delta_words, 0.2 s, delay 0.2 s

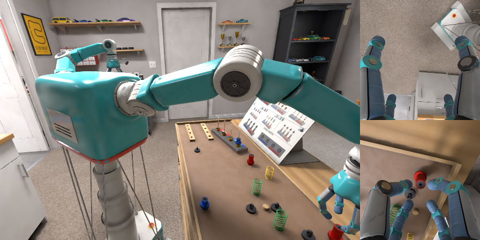R 374 378 277, -1 100 -1, -45 -1 -89, 37, tips 0 -25 123, 25 0 123, 0 25 123, -25 0 124. L -444 148 1148, -1 100 -1, 83 0 -55, 126, tips 0 73 123, 73 0 123, 0 -73 123, -73 0 123. Base. Camera 1327, -1 37 93, 100 4 0

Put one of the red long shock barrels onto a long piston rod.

R right 2 down 11 away 1 tipaway 0 open 1t500500500i500500499m500500500r500500499 L right 0 B500500500
